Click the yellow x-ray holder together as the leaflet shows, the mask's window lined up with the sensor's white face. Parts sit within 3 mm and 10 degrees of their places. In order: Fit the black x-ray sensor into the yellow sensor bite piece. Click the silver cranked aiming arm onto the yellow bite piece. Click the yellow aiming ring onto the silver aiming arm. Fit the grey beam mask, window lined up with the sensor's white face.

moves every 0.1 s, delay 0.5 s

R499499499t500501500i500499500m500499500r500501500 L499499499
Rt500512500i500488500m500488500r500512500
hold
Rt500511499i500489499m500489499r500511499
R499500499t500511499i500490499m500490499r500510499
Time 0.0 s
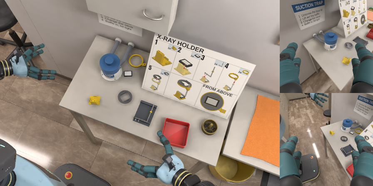C568 R508727297436544563571503570112t519434631i519566631m481566631r481434631e513760221 L409749390581542541545500411111t519566631i519434631m481434631r481566631e295719336

Rt500512500i500489500m500489500r500511500 L499500499
Rt500502500i500498500m500498500r500502500
Rt500505500i500492500m500492500r500508500
Ri500495500m500495500r500505500
hold
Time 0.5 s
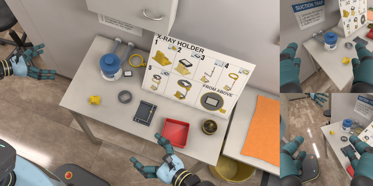C568 R508727297436544563571503570089t519448631i519553631m481553631r481447631e513760221 L409749390581543541545500411111t519566631i519434631m481434631r481566631e295719336

Rt500504500i500495500m500495500r500505500
Rt500508500i500489500m500489500r500511500
Rt500499500i500499500m500499500r500501500
Rt500497500
Ri500505500m500505500r500495500
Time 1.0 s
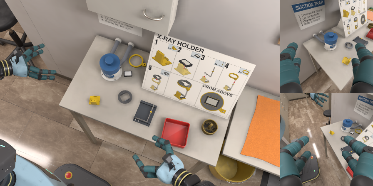C568 R508727297436544563571503570068t519458631i519543631m481543631r481457631e513760221 L409749390581543541545500411111t519566631i519434631m481434631r481566631e295719336

hold
hold
hold
hold
hold
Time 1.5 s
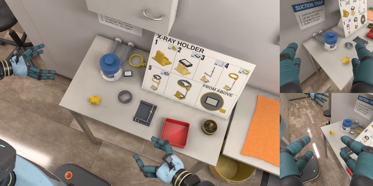C568 R508727297436544563571503570063t519460631i519539631m481539631r481461631e513760221 L409749390581543541545500411111t519566631i519434631m481434631r481566631e295719336

R499499498
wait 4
R493509509501501500500t500505500i500495500m500495500r500505500
R486519520501503500500
R480530535501504501500t500505500
R477537545502506501500t500505500i500495500m500495500r500505500
R477541553502506501500t500505500i500495500m500495500r500505500
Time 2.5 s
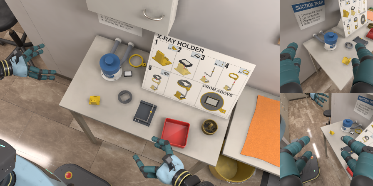C568 R508727296436544563571503570066t519459631i519541631m481541631r481459631e513760221 L409749390581543541545500411111t519566631i519434631m481434631r481566631e295719336

R477542557503507501500t500505500i500495500m500495500r500505500
R479542559503507501500t500505500i500495500m500495500r500505500e501502505
R481541560503508500500t500505500i500495500m500495500r500505500e506499509
R483541561503508500500t500505500i500495500m500495500r500505500
R485540562503508500500t500505500i500494500m500494500r500506500
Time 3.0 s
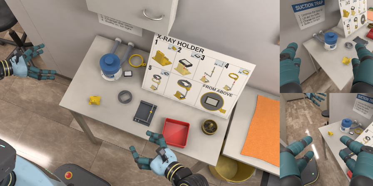C568 R503735305438543565573503568055t519465631i519536631m481536631r481464631e511764221 L409749390580543541546500411111t519566631i519434631m481434631r481566631e295719336

R487539564503508500500t500505500i500494500m500494500r500506500
R489539564503508500500t500505500i500494500m500494500r500506500
R490538565503508500500t500505500i500494500m500494500r500506500
R490538565503508500500t500505500i500494500m500494500r500506500e491524550
R490537566503508500500t500505500i500494500m500494500r500506500
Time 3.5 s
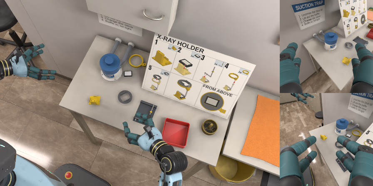C568 R495751329443540572579502562040t519473631i519529631m481529631r481471631e512765224 L409749390580543541546500411111t519566631i519434631m481434631r481566631e295719336

R491537567503508500500t500505500i500494500m500494500r500506500
R492536567503508500500t500505500i500494500m500494500r500506500
R493537567502508500500t500505500i500494500m500494500r500506500
R494537566502508500500t500505500i500494500m500494500r500506500
R495537566502508500500t500505500i500494500m500494500r500506500
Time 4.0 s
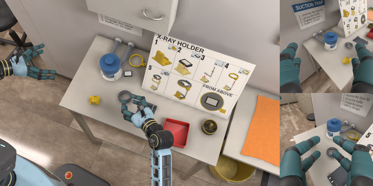C568 R491766355449537578584502554023t519481631i519520631m481520631r481480631e514769239 L409749390580543541546500411111t519566631i519434631m481434631r481566631e295719336

R496537564503507499500t500505500i500494500m500494500r500506500
R497537560503507499500t500505500i500494500m500494500r500506500
R498535549502507499500t500502500i500497499m500497499r500503499
R499531536t500506498i500491496m500491496r500509496
R500521521t500504498i500493497m500493497r500507497
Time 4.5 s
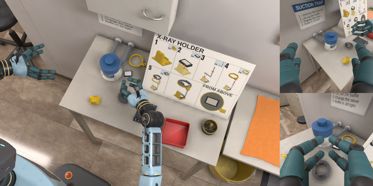C568 R489781382456534583589501546007t519489631i519512631m481512631r481489631e506777261 L409749390580543541546500411111t519566631i519434631m481434631r481566631e295719335

R500512510500503499500
R501505503
hold
hold
Rr500506497
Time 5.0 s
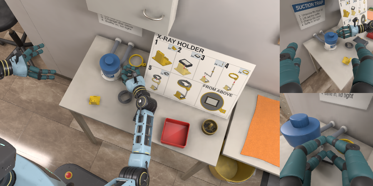C568 R488795405463531587592500539000t519493631i519506631m481506631r481494631e495777281 L409749390580543541546500411111t519566631i519434631m481434631r481566631e295719335

Ri500495497m500494497
hold
Rt500503499r500505498
R501498498t500502499i500495498m500495498
hold
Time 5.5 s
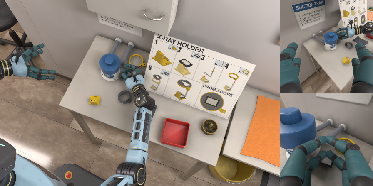C568 R488798408465531588593499537000t519494631i519506631m481506631r481494631e493777283 L409749390581543541545500411111t519566631i519434631m481434631r481566631e295719335

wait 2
R499506500
R498512500
R497516501m500496498r500504498
R498516500
R499514499
R500511498
Rt500502499i500496498
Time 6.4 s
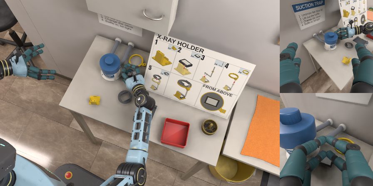C568 R488798407465531588593499537000t519493631i519506631m481506631r481494631e493776283 L409749390581543541545500411111t519566631i519434631m481434631r481566631e295719335

R501504497499500500500m500496498r500504498
R501504496497501499500
R501504494496501499500
R501504492494502499500
R500504491494502499500
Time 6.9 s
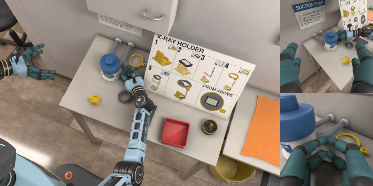C568 R487804408465531588593499537000t519493631i519506631m481506631r481494631e491777285 L409749390581543541545500411111t519566631i519434631m481434631r481566631e295719335

R501504490492502498500m500496498
R501504489491502498500r500503498
R501504487490502497500
R501504486490502497500
R502504485490502498500
